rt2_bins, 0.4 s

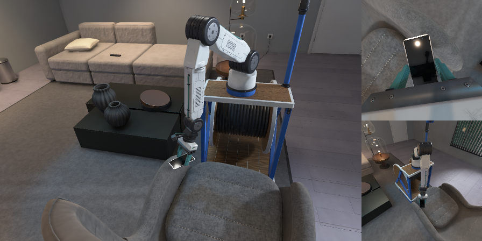R 668 -293 624, 26 -23 -94, -68 -74 -1, 65. Camera 1518 -34 1491, -79 -24 -57, -25 97 -5

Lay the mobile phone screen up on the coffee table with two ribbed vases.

0 88 61 128 129 128 93 127
